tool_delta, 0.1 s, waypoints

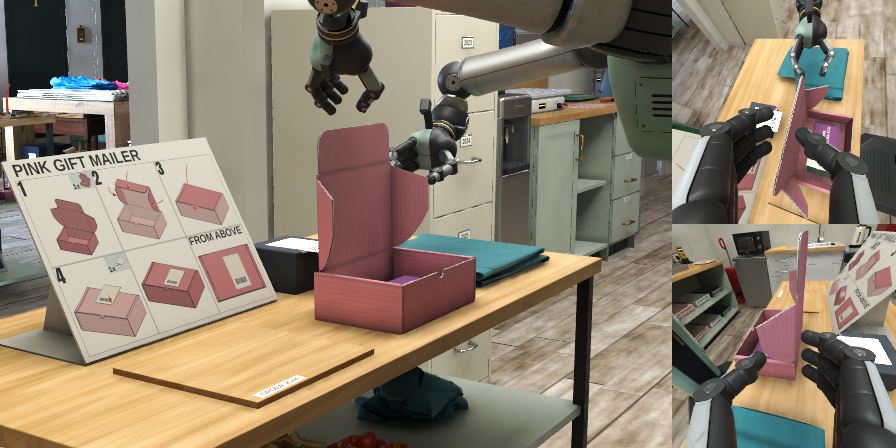R 139 244 1828, -34 35 -88, -93 0 36, 40, tips 0 -30 145, 23 28 147, 0 28 147, -23 28 147. L 20 98 1653, 11 71 70, 90 24 -37, 26, tips 0 22 145, 23 -21 147, 0 -21 146, -23 -21 146. Camera 433, 0 18 98, 100 0 0

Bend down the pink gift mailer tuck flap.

R500500500501500500499t500500500i500500500m500500500r500500500 L500500500500500501501t500500500i500500500m500500500r500500500
